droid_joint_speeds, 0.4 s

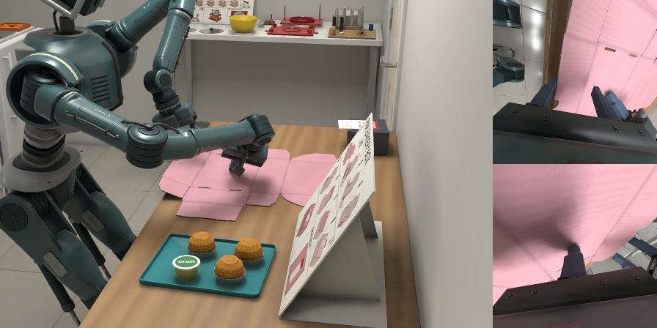R joints 74 24 -81 69 -61 82 -58, 471 -20 20, -41 56 -72, -91 -26 32, 0. L joints 131 2 -127 130 -99 50 34, 337 24 43, 37 0 -93, 93 -2 37, 66. Torso joints 341. Base. Camera 762 -1705 723, -14 92 -38, 99 15 0

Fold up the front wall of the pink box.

[0.00, 0.00, 0.00, -0.01, 0.00, 0.00, 0.00, 1.00, 0.07, 0.20, 0.03, -0.14, 0.24, 0.00, -0.41, 0.68, 0.000, 0.000, 0.000, 0.000]
